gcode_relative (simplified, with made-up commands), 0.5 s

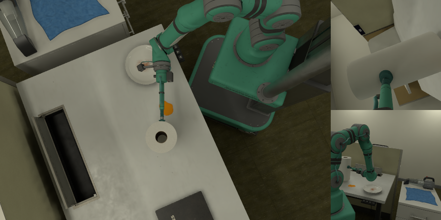R 295 452 171, -38 93 0, -19 -8 -98, 0. Camera 239 536 1329, 5 -12 -99, -93 -37 -1

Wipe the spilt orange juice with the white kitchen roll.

G91 G1 X8.9 Y-103.8 Z-15.5
